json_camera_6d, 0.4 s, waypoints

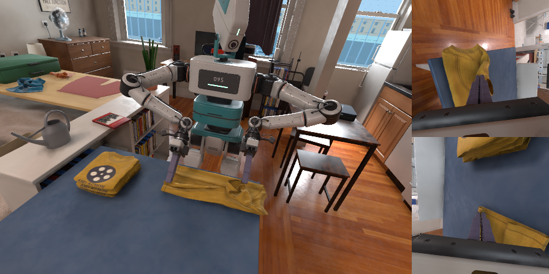R -155 183 855, -24 93 -28, 10 31 95, 4. L 164 183 849, -24 93 -28, -10 -31 -95, 2. Base. Camera 1442, 9 -86 -51
{"right": {"position": [-0.155, 0.183, 0.855], "rotation": [-0.966, -0.199, 0.163, 0.096, 0.312, 0.945], "gripper": 0.004}, "left": {"position": [0.164, 0.183, 0.849], "rotation": [0.966, 0.195, -0.168, -0.101, -0.311, -0.945], "gripper": 0.002}, "base": [0.000, 0.000, 0.000]}

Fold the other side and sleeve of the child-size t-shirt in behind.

{"right": {"position": [-0.156, 0.183, 0.856], "rotation": [-0.967, -0.196, 0.165, 0.089, 0.350, 0.933], "gripper": 0.001}, "left": {"position": [0.164, 0.189, 0.857], "rotation": [0.966, 0.198, -0.167, -0.091, -0.344, -0.935], "gripper": 0.000}, "base": [0.000, 0.000, 0.000]}
